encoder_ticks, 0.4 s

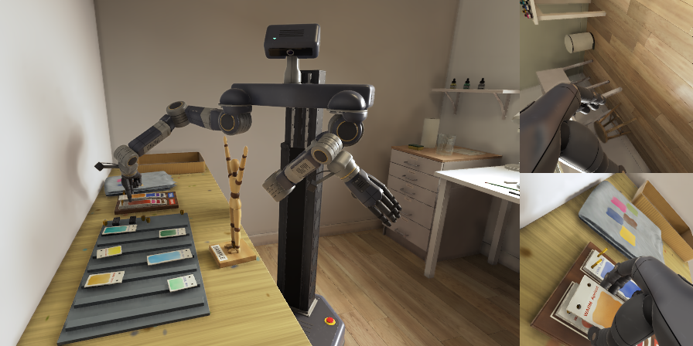R joints 92 90 -118 80 62 -87 128, 243 -648 64, -6 -1 -100, -67 -74 5, 51, tips 14 13 124, 24 80 126, 7 79 126, -10 41 61, -21 40 55. L joints -69 46 82 135 -95 -93 -35, 200 341 186, -70 29 -65, -58 -76 29, 96, tips 15 12 123, 21 -106 124, 4 -106 125, -13 -107 122, -28 -104 102. Torso joints 518. Base. Camera 1119 432 533, -86 -44 -27, -46 89 1
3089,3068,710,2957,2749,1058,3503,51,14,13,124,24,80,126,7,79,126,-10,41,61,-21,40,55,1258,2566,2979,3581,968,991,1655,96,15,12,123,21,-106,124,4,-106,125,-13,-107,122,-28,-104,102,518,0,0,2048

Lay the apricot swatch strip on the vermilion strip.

3088,3062,708,2951,2746,1062,3502,36,14,17,124,24,78,125,7,77,125,-10,41,61,-21,40,55,1258,2566,2980,3581,968,990,1655,96,15,12,123,21,-106,124,4,-106,125,-13,-107,122,-28,-104,102,518,0,0,2048
